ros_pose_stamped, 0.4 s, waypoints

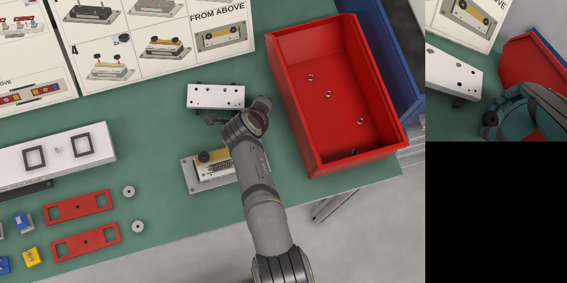R 567 -85 16, 1 0 -100, 65 -76 0, 23, tips 12 20 105, 20 55 106, 6 56 106. Base. Camera 172 149 1264, 28 -9 -95, -29 -96 1
pose: {position: {x: 0.5669, y: -0.0851, z: 0.0158}, orientation: {x: 0.938, y: 0.347, z: 0.003, w: 0.000}}
gripper: {position: 0.0235}
thumb: {thumb_x: 0.0121, thumb_y: 0.0195, thumb_z: 0.1045}
index: {index_x: 0.0200, index_y: 0.0553, index_z: 0.1057}
middle: {middle_x: 0.0058, middle_y: 0.0559, middle_z: 0.1057}
base: {forward: 0.0000, left: 0.0000, turn_left: 0.000}

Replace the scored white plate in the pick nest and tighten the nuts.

pose: {position: {x: 0.5671, y: -0.0853, z: 0.0382}, orientation: {x: 0.938, y: 0.347, z: 0.002, w: 0.000}}
gripper: {position: 0.0473}
thumb: {thumb_x: 0.0131, thumb_y: 0.0099, thumb_z: 0.1046}
index: {index_x: 0.0199, index_y: 0.0690, index_z: 0.1059}
middle: {middle_x: 0.0058, middle_y: 0.0696, middle_z: 0.1058}
base: {forward: -0.0001, left: 0.0001, turn_left: 0.000}
